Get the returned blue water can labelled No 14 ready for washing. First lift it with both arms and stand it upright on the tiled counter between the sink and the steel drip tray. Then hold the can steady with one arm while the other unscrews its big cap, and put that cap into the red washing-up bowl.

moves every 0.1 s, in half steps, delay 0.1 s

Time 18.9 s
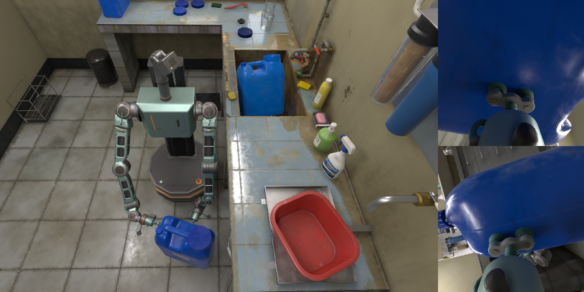C554 R418886371595500468500600501000e355833445 L462911375468501405500400499000e492839453

L499494498
R501494502 L499492498
R501488502e500488500 L499484498e498490501
R501480502e504480500 L499476498e498482504
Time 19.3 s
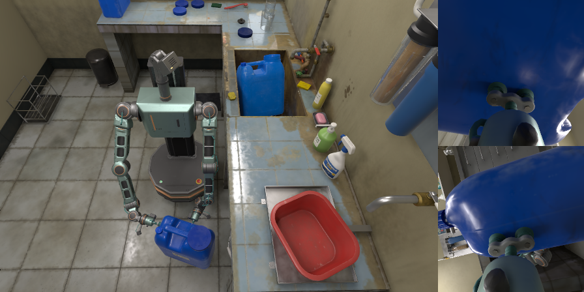C554 R418885371595500468501600501000e355832445 L462910375468501405500400499000e492838452

R501472502e504474500 L499470498e498474504
R502466503e502468499 L500464500e498468501
R501458502e502460499 L499456498e499460498
R501452502e496454498 L499448498e499454494
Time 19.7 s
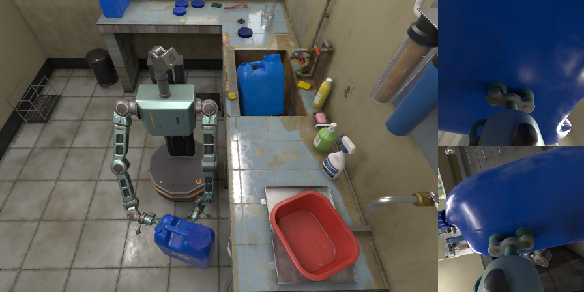C554 R418878371595500468500600501000e355826445 L462903375468501405500400499000e492832453

R501446502e488450496 L500442500e502446487
R502446503e488450496 L500444500e502448487
R501450502e493452497 L499448498e500452493
R501454502e502456499 L499452498e499456498
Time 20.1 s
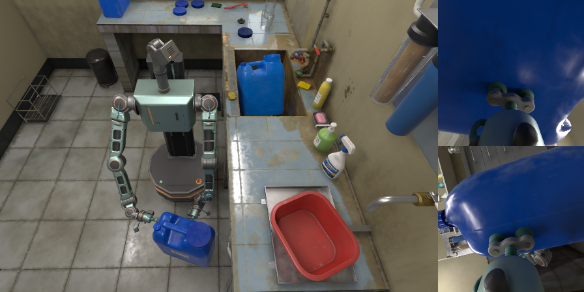C554 R418867371595500468500600501000e352815445 L462893375468501405500400499000e492821450

R501456502e504458500 L499452498e498458501
R499456503e503458501 L498454501e498458501
R499456503e500458500 L497452499e499458498
R501456502e502458499 L499454498e498458501
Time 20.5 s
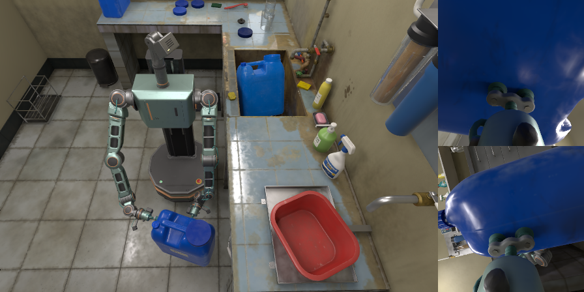C554 R418858371595500468501600501000e353806445 L462884375468501405500400499000e492812450

R501456502e502456499 L501452497e500458500
R502456503e503458501 L500454500e498458501
R502454503e499456498 L500452500e499456498
R501456502e502456499 L500454500e497458499
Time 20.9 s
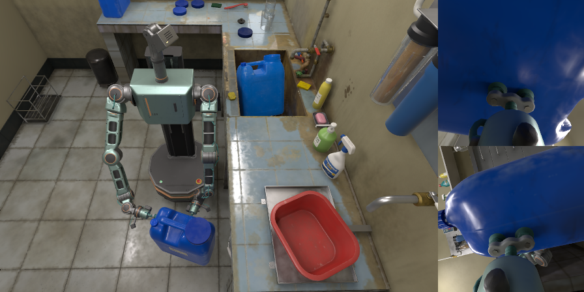C554 R418849371595500468501600501000e352797445 L462875375468501405500400499000e492803451

R501454502e501456497 L499450498e498454497
R501456502e502458499 L500452500e499458498
R501456502e502458499 L499454498e498460501
R501458502e504458500 L500456500e498460504
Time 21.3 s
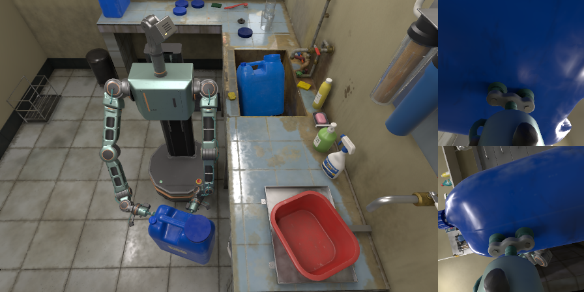C554 R418840371595500468501600501000e353788445 L462865375468501405500400499000e492794450

R501454502e502456499 L500452500e498456501
R501452502e499454498 L500450500e499454498
R501454502e502456499 L499452498e498456501
R499456503e502458499 L499454498e498458501
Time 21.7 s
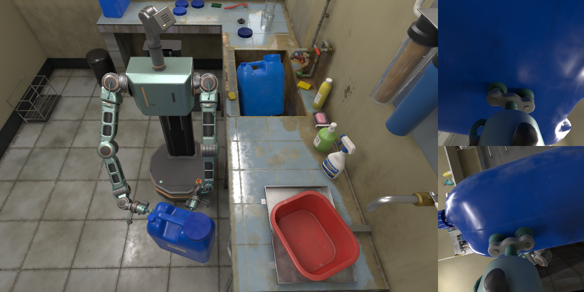C554 R418831371595500468501600501000e353779445 L462856375468501405500400499000e492784451

R502454503e499456498 L500452500e499456498
R502454503e499456498 L500450500e500454496
R501454502e502456499 L500452500e499456498
R501456502e504458500 L499454498e498458501
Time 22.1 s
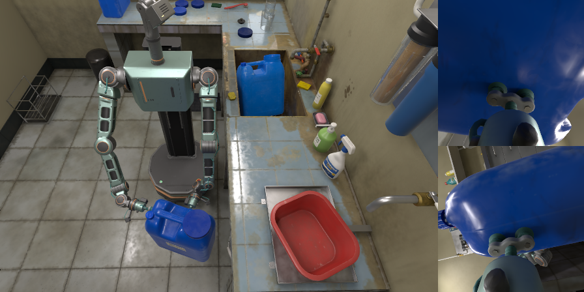C554 R418821371595500468501600501000e352769445 L462847375468501405500400499000e492775450

R501458502e504458500 L499456498e498460504
R501458502e502458499 L500454500e498458501
R502456503e502458499 L500454500e497458499
R501456502e502458499 L500452500e499456498
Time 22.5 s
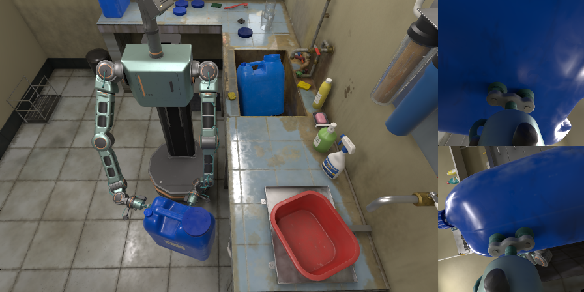C554 R418813371595500468501600502000e353761445 L462838375468501405500400499000e492766451

R501454502e499456498 L500452500e499456498
R501454502e502456499 L499452498e497458499
R500458504e507460500 L500456500e498462504
R502464503e513464502 L498462501e494466510
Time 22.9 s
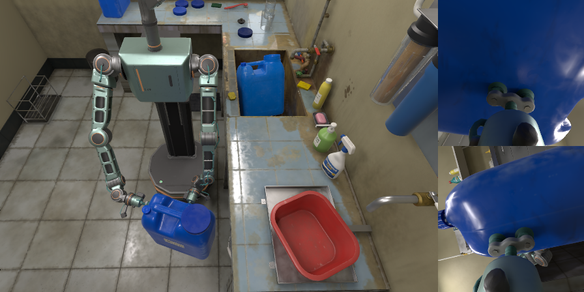C554 R418804371595500468501600501000e353752445 L462829375468501405500400499000e492757451

R501470502e518468503 L500468500e493472516
R501478502e515478502 L499476498e494482513
R501486502e507488500 L500484500e499490505
Le499496498
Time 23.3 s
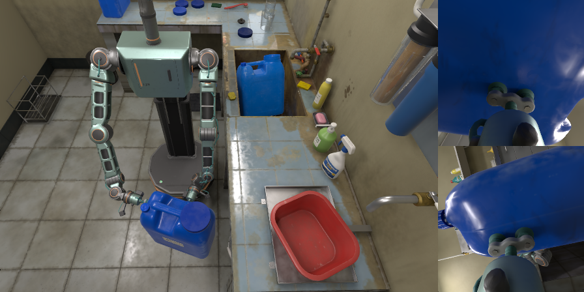C554 R418799371595500468501600502000e356747446 L462825375468501405500400499000e492753454

hold
hold
hold
hold
Le501510513
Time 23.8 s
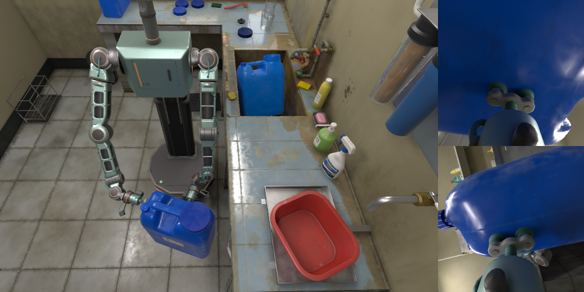C554 R418799371595500469501600502000e356747446 L462824375468501405500400499000e492753454

Le502520527
Le500524535
R502496503 L501494502e495522535
R500484504 L501482502e505502504
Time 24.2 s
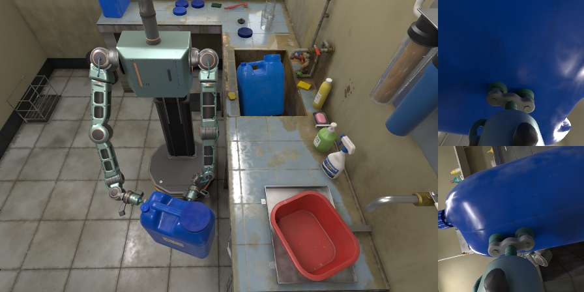C554 R418799371595500468501600502000e356747445 L462824375468501405501400499000e492758460

R498468504497500502500 L498466501496500498500e518476464
R495448503 L495444499e531450428
R492432507497502502500 L491428501497502499500e537432413
R492410510497502502500 L491406501497504499500
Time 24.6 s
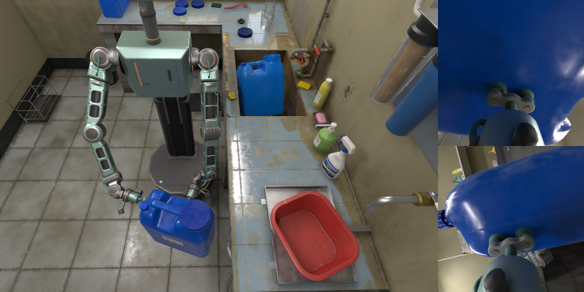C554 R418792371595500468501600502000e342738442 L461817375468501405500400499000e498748448

R491396512497502502500 L490390503497504499500
R492392514496502500500 L496388505497504499500e535414433
R496396516496502500500 L500396507e566436463
R500396516496502500500 L504396507497502499500e588448483
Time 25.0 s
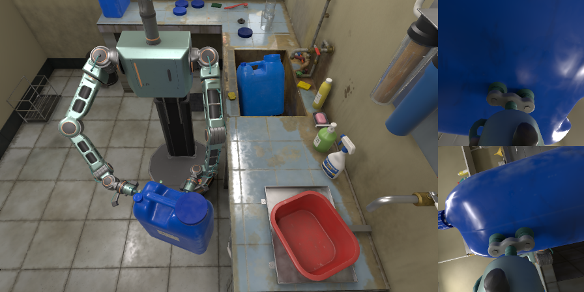C554 R416771374593500464501600502000e325721438 L459796376465501406499400499000e507731434

R503390517 L507388508496502500500e592444490
R505388520496502500500 L512386512496504500500e590442498
R508386525496502500500 L515386517498504501500e593444507
R515388529496502500500 L519388521498504501500e595452523
